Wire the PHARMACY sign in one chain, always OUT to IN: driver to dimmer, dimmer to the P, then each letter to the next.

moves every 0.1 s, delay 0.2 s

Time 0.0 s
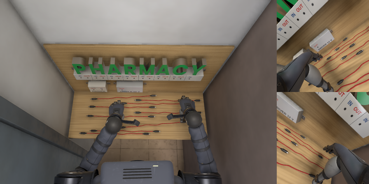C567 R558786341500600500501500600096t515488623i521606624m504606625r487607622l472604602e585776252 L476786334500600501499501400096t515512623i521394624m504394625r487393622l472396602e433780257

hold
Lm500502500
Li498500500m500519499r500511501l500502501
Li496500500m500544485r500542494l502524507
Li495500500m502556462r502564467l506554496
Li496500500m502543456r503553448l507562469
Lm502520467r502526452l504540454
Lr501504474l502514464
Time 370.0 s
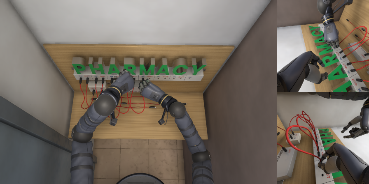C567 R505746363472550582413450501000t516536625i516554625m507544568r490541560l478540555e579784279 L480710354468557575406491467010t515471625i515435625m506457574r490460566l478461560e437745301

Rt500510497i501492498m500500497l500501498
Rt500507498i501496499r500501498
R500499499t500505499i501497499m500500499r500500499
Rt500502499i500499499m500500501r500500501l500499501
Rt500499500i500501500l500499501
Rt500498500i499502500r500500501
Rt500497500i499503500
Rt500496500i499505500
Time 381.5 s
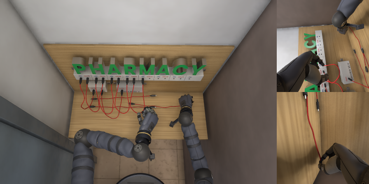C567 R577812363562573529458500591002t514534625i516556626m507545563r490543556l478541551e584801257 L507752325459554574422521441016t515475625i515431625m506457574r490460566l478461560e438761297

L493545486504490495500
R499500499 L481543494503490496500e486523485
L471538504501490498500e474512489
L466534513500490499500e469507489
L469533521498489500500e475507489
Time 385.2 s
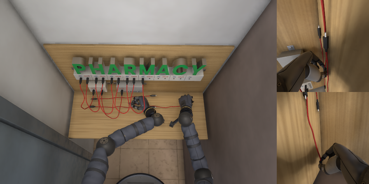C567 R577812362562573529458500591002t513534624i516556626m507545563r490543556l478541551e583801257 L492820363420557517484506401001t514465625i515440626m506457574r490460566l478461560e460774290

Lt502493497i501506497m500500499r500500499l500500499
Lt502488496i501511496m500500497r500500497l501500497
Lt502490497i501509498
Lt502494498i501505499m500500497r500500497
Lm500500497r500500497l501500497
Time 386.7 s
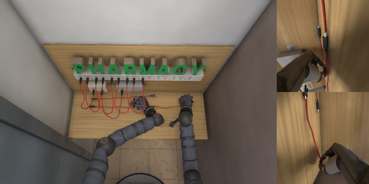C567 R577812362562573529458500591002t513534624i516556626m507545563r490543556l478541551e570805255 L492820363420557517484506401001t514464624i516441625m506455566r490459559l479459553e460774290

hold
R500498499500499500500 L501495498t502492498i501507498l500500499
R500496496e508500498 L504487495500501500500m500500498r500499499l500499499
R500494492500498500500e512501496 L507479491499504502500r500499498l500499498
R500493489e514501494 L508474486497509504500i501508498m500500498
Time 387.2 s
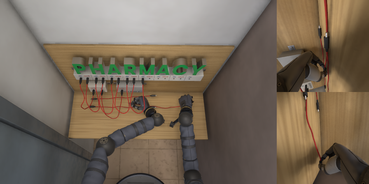C567 R577812362562573530457500590002t513534624i516556626m507545563r490543556l478541551e571805255 L492817362420557517483506402000t515463624i516441625m506455566r490458558l478459553e459773291

R501491487500498499500e517500493 L507475485495513505500
R501490485500497498500e517500491 L506478486495515506500t500491497i501509497m500500499r500499499
R500489483500497498500e514502489 L505480486495516507500t501489496i502510496
R500487481501497498500 L505481485494516507500t500492497i501507497
R500487481501496497500 L505482487495514506500i501507498
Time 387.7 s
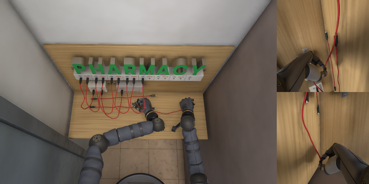C567 R577807355562571533453501588002t513534624i516556626m507545563r490543556l478541551e579805250 L496805355421551533460496408000t514463624i516441625m507455563r490457556l478458551e449769293

R500488484500496497500 L505484489495512505500
R499491488500497498500 L504487492496510504500t501492498e491490504
R499494492500498499500 L503490495498507503500e494491504
R499497495 L501495497
L500498499499501500500
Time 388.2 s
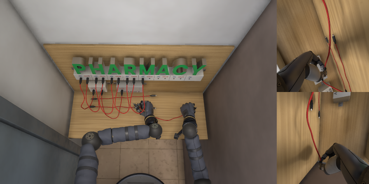C567 R577801347563568538447502585002t513534624i516556626m507545563r490543556l478541551e583806246 L499797350425547546442485420000t514463624i516441625m507455563r490457556l478458551e443764296

hold
hold
hold
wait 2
Re487504498
Re474507497
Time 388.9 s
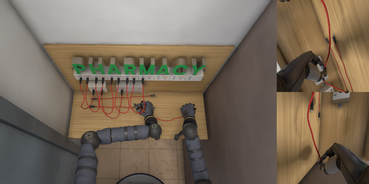C567 R577801347563568538447502585002t513534624i516556626m507545563r490543556l478541551e583806246 L499796350425548546441485421000t514463624i516441625m507455563r490457556l478458551e443764296

R500500500e470507497
Re474505498
hold
hold
hold
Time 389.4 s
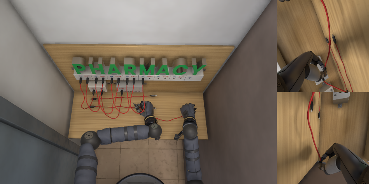C567 R577801347562569538447502585002t513534624i516556626m507545563r490543556l478541551e571809245 L499796350425548546441485420000t514463624i516441625m507455563r490457556l478458551e443764296

hold
hold
R498498497500499498500 L502495498499502501500
R497496495501497498500e510500497 L504491496498505502500
R497494492501496498500e517499496 L506486494498508503500
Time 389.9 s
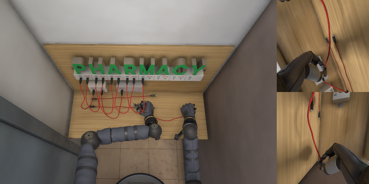C567 R577801346563568538447502585002t513534624i516556626m507545563r490543556l478541551e572809244 L499795350425547547441484421000t514463624i516441625m507455563r490457556l478458551e443764296

R497492491501496497500e517498496 L508481493497510504500
R496489493501495496500 L514471492496512505500
R495485497500493496500 L520463493495514506500
R495481502500493496500 L526458496496512505500
R496480507501494496500 L529457499496510504500
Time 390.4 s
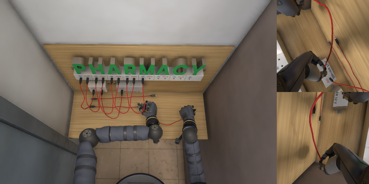C567 R575795343563563545439505579002t513534624i516556626m507545563r490543556l478541551e579808243 L506782347432545558428474436000t514463624i516441625m507455563r490457556l478458551e443756299

R497481509501495497500 L530456502497508503500
R498482510501496497500 L528456504498507503500i502509497e524470505
R498483509500496498500 L524457505497509504500t501490496i502511496e519468504
R498485509500497498500 L518460505496512504500t501488496i502513496
R499488508501498498500 L507469504495515505500t502486495i502514495
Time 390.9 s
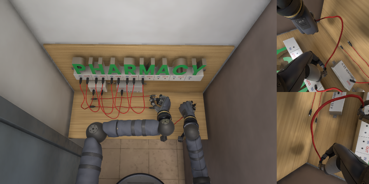C567 R573785348562559551432508573002t513534624i516556626m507545563r490543556l478541551e582804252 L521759348439544566421465451000t514463624i516441625m507455563r490457556l478458551e455741302

R499490507501498499500 L495478503495516506500t502484494i502515494
R499492505500498499500 L487486501494516506500t503482494i503517493
R499493504 L484491501494516506500t502485495i502514495m500499499
L482494502495516506500t501491497i501509497l500500499
R499499501 L482496504495516506500t501493498i501507498
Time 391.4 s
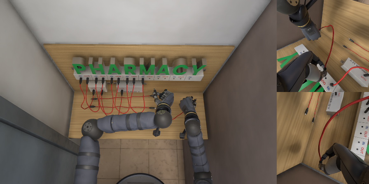C567 R573780351562557554430509571002t513534624i516556626m507545563r490543556l478541551e583801257 L520747350456545577415452479000t514463624i516442625m507455563r490457556l478458551e447734302

L485498513495513505500
L488500522496510504500
L494502523498505503500
L498502518
L501501509
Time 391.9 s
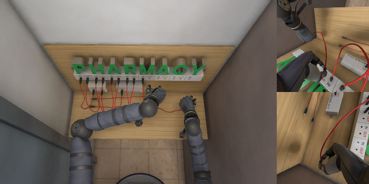C567 R572779352562557554430509571002t514534624i516556626m507545563r490543556l478541551e582801257 L513747358469548582417444501001t514464624i516441625m507454562r490457556l478458550e439734302

hold
hold
hold
hold
hold
L501500502498500500500t502490497i501509497
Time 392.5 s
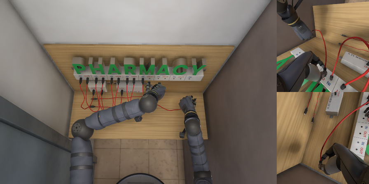C567 R573780352562557554430509571002t514534624i516556626m507545563r490543556l478541551e582801257 L513747360468548582417444500001t514464624i516441625m507454562r490457556l478458550e440734302

L501499504496500500500i502510497
L501499505496499500500t502489497
L502499505497499500500
L501499505
L500499505
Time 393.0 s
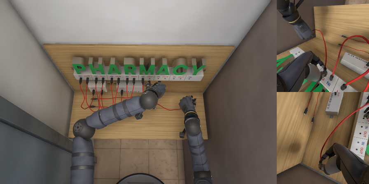C567 R573780352562557554430509571002t514534624i516556626m507545563r490543556l478541551e582801257 L514747362468552579417444503000t514463624i517441626m507454562r490457556l478458550e442733302

L499500505
L499500504
Lt501489496i501512495
Lt501486495i501515494
Lt501484494i502517493
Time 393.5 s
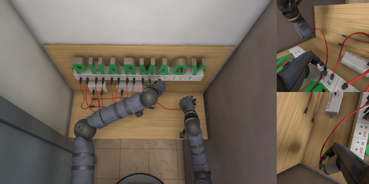C567 R573779351562557554430509571002t514534624i516556626m507545563r490543556l478541551e582801257 L514747364468552579417444503000t515463624i517441625m507454562r490457556l478458550e443732302

Lt502481493i503518493
R500500500 Lt502479492i504520492
Lt502477490i504523490
L499500503
L499500504
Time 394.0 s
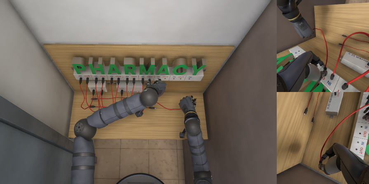C567 R573779352562557554430509571002t514534624i516556626m507545563r490543556l478541551e582801257 L514747364468552579417444503000t515462624i520442625m507454562r490457556l478458550e443732302

L499500505t503478491
L499501506
L499502507
L499502507
hold
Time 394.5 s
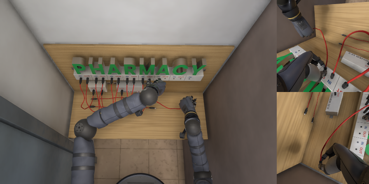C567 R573779351562557554430509571002t514534624i516556626m507545563r490543556l478541551e582801257 L514746365468552579417444503000t515462624i519442625m507454562r490457556l478458550e443732302

L498502506
hold
hold
hold
L499501503t503484494i500517493
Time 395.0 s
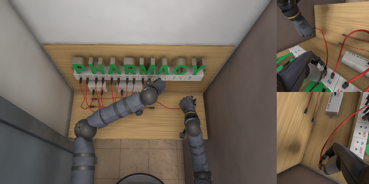C567 R573779351562557554430509571002t514534624i516556626m507545563r490543556l478541551e582801257 L514746365468552579417444503000t515462624i519442625m507454562r490457556l478458550e443732302

Rt503509497 L499500501t501495499i500505499
L499500500t500501500i500499500
L499500499t500502500i501498500
L500501496502500500500t500503500i500497500
L500502492503501500500i500498500
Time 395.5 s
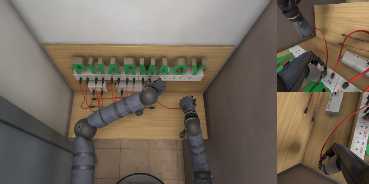C567 R573780352562557554430509571002t515534624i516556626m507545563r490543556l478541551e582801257 L514746365468552579417444503002t514464624i519439626m507454562r490457556l478458550e443732302

L500502490504501500500
Rt500510497 L500502491503500500500i500501500
L500501495502500500500t500502500i499501500m500501504r500502503l501502502
Lt501503500i498500500m500501506r500501503l501502505
Li498499500r500502506l500501504
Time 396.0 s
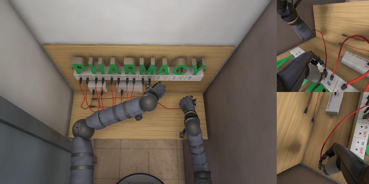C567 R573779352562557554430509571002t514534624i516556626m507545563r490543556l478541551e582801257 L514747361468548582417444500004t514466624i518438626m507455563r490457557l478459551e440734302

Li498499500m500500506l500501506
Lt500496500i499505500m500501507r500502506l500501505
Lt500495500
L500500500i500506500
Lt500496500i501507500
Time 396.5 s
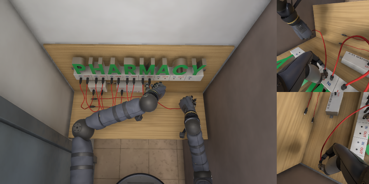C567 R573779352562557554430509571002t514534624i516556626m507545563r490543556l478541551e582801257 L514747361468547582417444500002t515466624i516441626m507457573r490460565l478461559e440734302

Lt500496500i501506499
L500500500i500502499
Lt500497499i501507498
Lt501491497i502513496m500500498r500499499l501499499
Lt501485494i503519493m500500497r500500497l501499497
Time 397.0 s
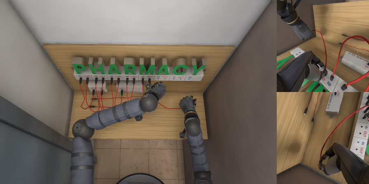C567 R573779352562557554430509571002t514534624i516556626m507545563r490543556l478541551e582801257 L514747361468547582417444500000t515463625i516444626m507457574r490460565l478461559e440734302

Lt501483494i503520492m500500497
Lm500500497r500500497
Lt501486495i503516494m500500497r500500497l500500498
Lt500491497i498511496m500500497l500500498
Li497511496m500500497r500500497l500499498
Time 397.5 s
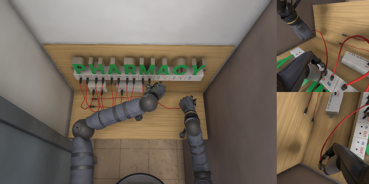C567 R573780352562557554430509571002t514534624i516556626m507545563r490543556l478541551e582801257 L514747361469547582417444500000t516462624i521448626m507456570r490460562l479460556e440734302

Lt501490497m500500497r500500497l501499498
L500500502i501513495m500500497l500499498
Rt500509498i502489496 L500499503t502489496m500500497r500499498l500499498
L499499505t502487496i502515495m500500497l500499498
L499500507t502485495i503516494m500499498r499499499
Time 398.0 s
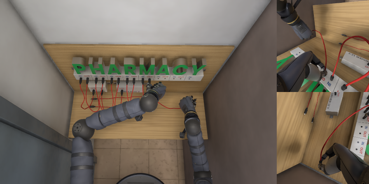C567 R573779351562557554430509571002t514534624i516556626m507545563r490543556l478541551e582801257 L514747361468548582417444501000t514463624i516447626m507456565r491460558l479459553e441734302

L498501508t502483494i503518493r499499499
L497501509t502482493i503519492m500499499
Rt502511497i501491497 Lr500499499
Lt501482494r500499499
L498501507
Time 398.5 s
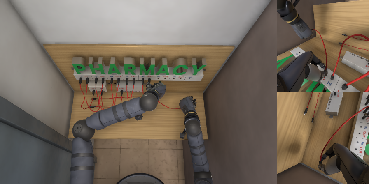C567 R573779351562557554430509571002t513533625i517555626m507545563r490543556l478541551e582801257 L514747362469548582417444501000t516463624i520448626m507455563r490458557l479458551e441734302

hold
hold
L499501508
L499501509
L499501510
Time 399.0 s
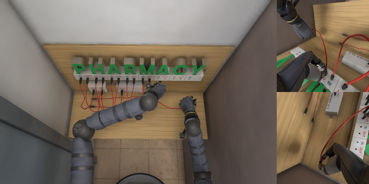C567 R573779351562557554430509571002t513533625i516555626m507545563r490543556l478541551e582801257 L514747362469548582417444501000t516463624i520448626m507455563r490458556l479458551e441734302

L499501511
L498501512
L497501512
hold
hold
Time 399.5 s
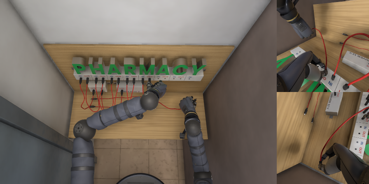C567 R573779351562557554430509571002t513533625i516555626m507545563r490543556l478541551e582801257 L515747363469548582417444501000t517463624i520448626m507455563r490458556l479458551e442734302

L498502508t500484494i500518492r500499500
L498501505t500485495i500517493
L499501502i500516494
L500500500t500486495
L500500499i500515494
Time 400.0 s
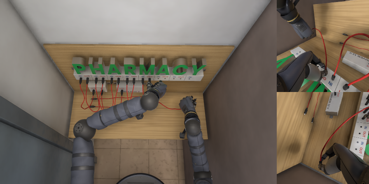C567 R573779351562557554430509571002t513533625i516555626m507545563r490543556l478541551e582801257 L515747363469548582417444501000t516463624i519447626m507455563r490457556l479458551e442734302

L500500499
L500500499t500488496i499512495
Lt501487496i502514495
Lt501489497i502512496
Lt501492498i501509497
Lm500500501r500500501l500500501
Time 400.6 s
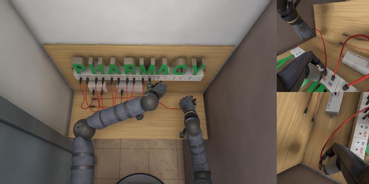C567 R573779352562557554430509571002t513533625i516555626m507545563r490543556l478541551e582801257 L515747362468547582417444500000t514463625i516448626m507455563r490457556l479458551e442734302

L500499500t501493498i501507498m500500502e507513500
Lt501491497i501508497r500501501l500501501e514527499
Lt501492498i501507498r500501501e518534497
Lm500501502r500501501l501501501e521531496
L501500499t501491498i502509497e524531494
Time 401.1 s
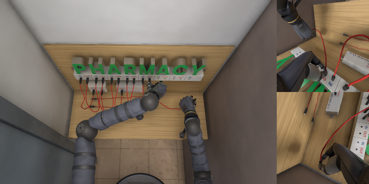C567 R573779352562557554430509571002t513533625i516555626m507545563r490543556l478541551e582801257 L515747362469548582417444501000t515464625i516448626m507455565r490458557l478459552e446743302

L501500499500500500500t501492498i501508497m500500501e526529492
Le527527490
Lt501491497i501509497e529524489
Lt501490497i502510497e527520489
Lt501488496i502512496m500500498r500499499l500499499
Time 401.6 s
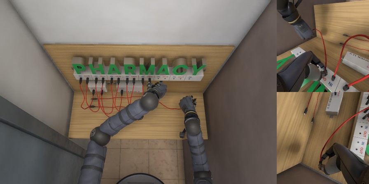C567 R573779352562557554430509571002t513533625i516555626m507545563r490543556l478541551e582801257 L515747362469548582417445501000t515464625i516447626m507456566r490458558l479460553e460758297

Lt501490497i502511496
Lt501493498i501508498
Rt503511497i501491497 Lm500500501l500500501
L500500500m500500502r500501501
R498498500501498501500 L500500500t501493498i501506498
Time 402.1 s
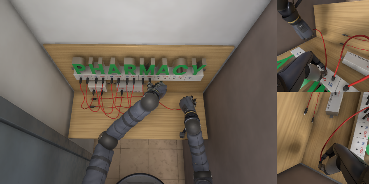C567 R573780352562557554430509571002t513533625i516555626m507545563r490543556l478541551e582801257 L515747362469548582417444500000t515464625i517448626m507456564r490457557l479459552e464761296

R492493499502495503500 Lt501498499i500499500m500501504r500501504l501502502
R484488498502493505500 L500499500t500504499i498488501m500501507r500501504l500501502e497496502
R477482498503490508500 L500498500t500506499i498486500m500501508l500502506e494493504
R473478497504487510500 L501496498t500506499i498482500e494491505
R471477497505486511500 L505493493t500504500i499492498r500500502e496488505
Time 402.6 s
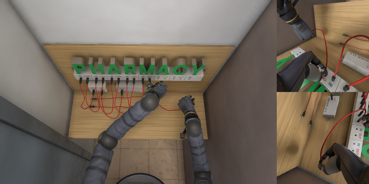C567 R567776351554559560424503565002t515533625i516555626m507545563r490543556l478541551e582801258 L515746362468547582417444500000t515466625i516446626m507457571r490459561l479460555e462759296

R470478498505485511500 L507488485i500497499e494485506
R471477498505485511500 L505487473r500500502e490485506
R471477498505485511500 L498485471500500497500i500501500r500500502e483487506
R470477498505486511500e506493508 L489482479500500491500e474488506
R470478498504486511500 L480479492499500486500r500500502e466488505
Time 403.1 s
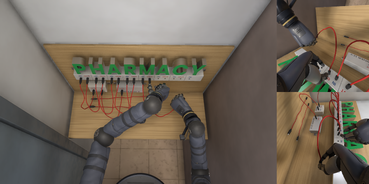C567 R551764351523561576411481542002t515533625i516555626m507545563r490543556l478541551e578799262 L518741354469547582417444501011t515471624i515435625m507457574r490459564l478461559e457753299

R470478498504485511500t501512496 L475476504499500484500e462485504
R470478499505485511500t500511497e497495508 L473474509499500485500e461484502
R470478499505486511500e506493508 L473473508500500488500e462481500
R474482504504487510500t501512497i502489496e503492509 L477476505500500491500e469482499
R480487515504489508500t501514496i502487495 L483482502500500494500e479490498
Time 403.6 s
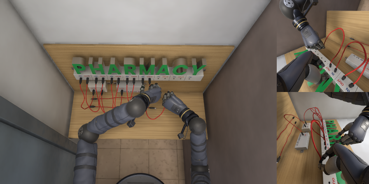C567 R533751350489555583409460515002t514534624i516556626m507545563r490543556l478541551e580795267 L507729352481554582406467501011t515471624i515435625m507457574r490459566l478461559e437744301

R486493523503493506500t501512496i502489496 L489489501500500497500
R493499522501497503500t501510497i501491497e505490510 L494496501
R498501516e513490506
R502501507t502511497i502490497
Rt502510497i502491497
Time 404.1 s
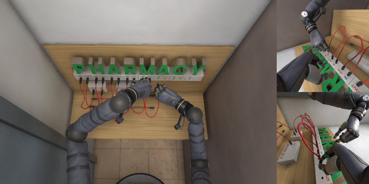C567 R524747359473549582413451501002t513533624i516555626m507545563r490543556l478541551e581790273 L500723353486555582403474501011t515471624i515435625m507457574r490459566l478461559e431741300

hold
hold
hold
R501499504499500501500
R502498507498501501500t502512496i501489496 L501499500
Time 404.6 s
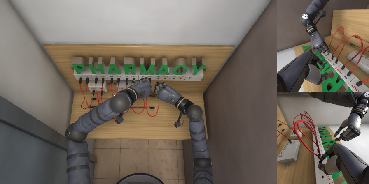C567 R524747360472549583413450501002t514534624i517556626m507545563r490543556l478541551e581790273 L500722353485555582404474501011t515471624i515435625m507457574r490459566l478461559e431741300

R502499507t502513496i501488496
R501500506
R500500505
R500500504
Rt502515495i503486494
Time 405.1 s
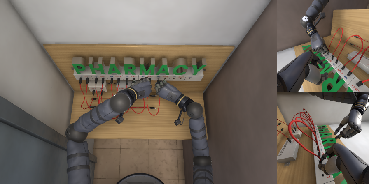C567 R525746363473550582414450502001t514534624i516556626m507545563r490543556l478541551e581789274 L500722353485555582404474501011t515471624i515435625m507457574r490459566l478461559e432741300

R501501503t502517494i503483493
Rt502520493i503481492
Rt502522492i503479491
Rt503524491i504477490
Rt503525490i504476489
